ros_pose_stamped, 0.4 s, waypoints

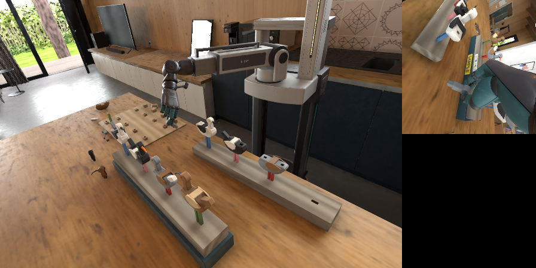R 686 -151 1075, 38 -19 -90, 46 89 0, 14, tips 15 33 122, 24 62 123, 7 62 123, -8 29 66, -17 30 58. Base. Camera 1189 559 1541, -58 -60 -54, -66 74 -11
pose: {position: {x: 0.6864, y: -0.1514, z: 1.0748}, orientation: {x: 0.229, y: 0.948, z: -0.051, w: 0.213}}
gripper: {position: 0.0142}
thumb: {thumb_x: 0.0151, thumb_y: 0.0328, thumb_z: 0.1220}
index: {index_x: 0.0240, index_y: 0.0621, index_z: 0.1228}
middle: {middle_x: 0.0067, middle_y: 0.0620, middle_z: 0.1230}
ring: {ring_x: -0.0077, ring_y: 0.0286, ring_z: 0.0663}
little: {little_x: -0.0167, little_y: 0.0305, little_z: 0.0584}
base: {forward: 0.0000, left: 0.0000, turn_left: 0.000}

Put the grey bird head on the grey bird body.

pose: {position: {x: 0.7232, y: -0.0082, z: 1.1097}, orientation: {x: 0.381, y: 0.867, z: -0.133, w: 0.294}}
gripper: {position: 0.0000}
thumb: {thumb_x: 0.0171, thumb_y: 0.0398, thumb_z: 0.1200}
index: {index_x: 0.0237, index_y: 0.0598, index_z: 0.1227}
middle: {middle_x: 0.0059, middle_y: 0.0568, middle_z: 0.1209}
ring: {ring_x: -0.0087, ring_y: 0.0296, ring_z: 0.0643}
little: {little_x: -0.0160, little_y: 0.0306, little_z: 0.0600}
base: {forward: 0.0000, left: -0.0002, turn_left: 0.000}
